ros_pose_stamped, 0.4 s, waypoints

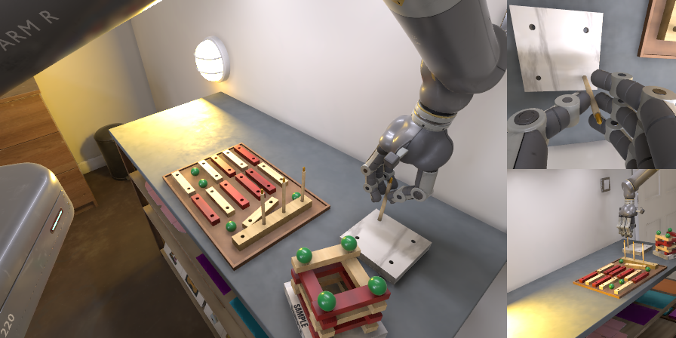R 711 201 116, -8 16 -98, -43 89 17, 4, tips 0 -13 175, 30 8 176, 0 14 179, -30 8 176. Base. Camera 366 -195 531, 12 79 -60, 98 -20 -6
pose: {position: {x: 0.7113, y: 0.2009, z: 0.1159}, orientation: {x: 0.222, y: -0.971, z: -0.085, w: 0.020}}
gripper: {position: 0.0035}
thumb: {thumb_x: 0.0000, thumb_y: -0.0132, thumb_z: 0.1751}
index: {index_x: 0.0303, index_y: 0.0077, index_z: 0.1764}
middle: {middle_x: 0.0000, middle_y: 0.0136, middle_z: 0.1787}
ring: {ring_x: -0.0303, ring_y: 0.0078, ring_z: 0.1764}
base: {forward: 0.0000, left: 0.0000, turn_left: 0.000}

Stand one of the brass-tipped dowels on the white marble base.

pose: {position: {x: 0.7116, y: 0.2007, z: 0.1102}, orientation: {x: 0.222, y: -0.971, z: -0.085, w: 0.020}}
gripper: {position: 0.0000}
thumb: {thumb_x: 0.0000, thumb_y: -0.0076, thumb_z: 0.1729}
index: {index_x: 0.0303, index_y: 0.0076, index_z: 0.1766}
middle: {middle_x: 0.0000, middle_y: 0.0057, middle_z: 0.1757}
ring: {ring_x: -0.0303, ring_y: 0.0076, ring_z: 0.1766}
